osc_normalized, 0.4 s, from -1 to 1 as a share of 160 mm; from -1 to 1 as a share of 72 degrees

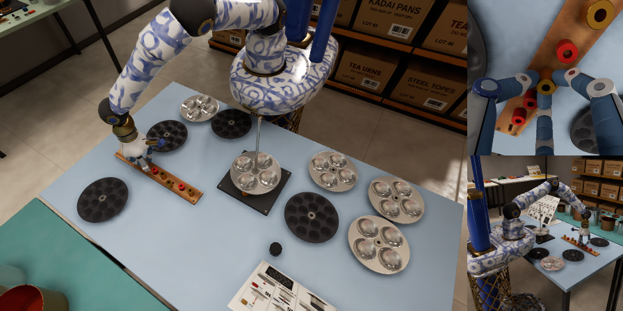R 558 -191 813, 0 0 -100, 100 0 0, 15, tips 0 -16 147, 15 9 147, -13 6 147. Base. Camera 783 338 1515, -48 -33 -82, -53 85 -3

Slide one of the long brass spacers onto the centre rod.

[-0.027, 0.074, 0.294, 0.000, -0.001, 0.041, 0.99, 0.000, 0.000, 0.000, 0.000, 0.000, 0.000, 0.007, 0.005, -0.002, 0.000, 0.000, 0.000]
